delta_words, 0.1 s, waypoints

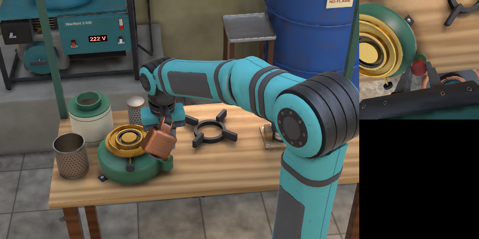R -76 986 1152, 0 100 0, 99 0 17, 33. Camera 1799, -2 62 79, 100 4 0

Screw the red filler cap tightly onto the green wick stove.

R down 12 near 1 tipaway 0 close 10
